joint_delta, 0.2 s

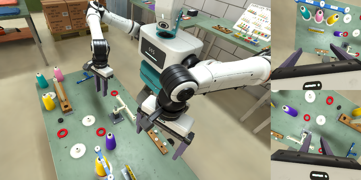R joints 117 17 -107 98 -69 76 57, 439 -25 927, 8 3 -100, 32 -95 0, 40. L joints -14 132 21 95 -49 88 -142, 409 390 1048, 0 0 -100, 34 -94 0, 128. Torso joints 275. Base. Camera 610 525 1499, -42 -58 -70, -84 53 6

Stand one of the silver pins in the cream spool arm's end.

R508570501488496515352489
